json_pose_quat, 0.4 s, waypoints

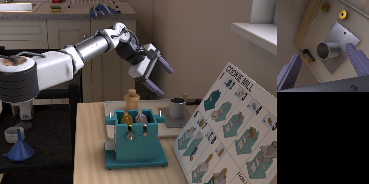R 936 -85 164, 72 -5 -69, -62 -50 -60, 79. Base. Camera 419 -1105 554, 36 86 -35, 93 -38 2
{"arm": {"position": [0.936, -0.085, 0.164], "rotation": [0.175, -0.793, 0.466, -0.350], "gripper": 0.079}, "base": [0.000, 0.000, 0.000]}

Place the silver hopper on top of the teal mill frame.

{"arm": {"position": [0.967, -0.062, 0.144], "rotation": [0.106, -0.881, 0.274, -0.372]}}
